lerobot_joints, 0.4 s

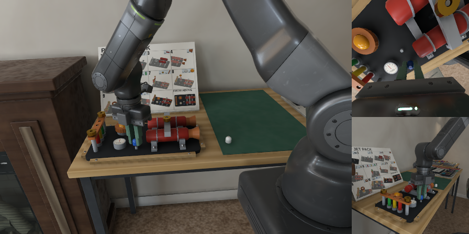R joints -57 49 89 0 42 91, 387 379 843, 0 0 -100, -56 -83 0, 17. Torso joints 470. Camera -235 312 1229, 89 -9 -45, -13 -99 -4
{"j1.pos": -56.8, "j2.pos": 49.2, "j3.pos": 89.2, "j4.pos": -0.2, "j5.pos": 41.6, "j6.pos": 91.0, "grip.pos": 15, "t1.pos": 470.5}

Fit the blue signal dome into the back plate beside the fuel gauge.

{"j1.pos": -56.8, "j2.pos": 49.5, "j3.pos": 89.4, "j4.pos": -0.3, "j5.pos": 41.1, "j6.pos": 91.0, "grip.pos": 0, "t1.pos": 470.5}
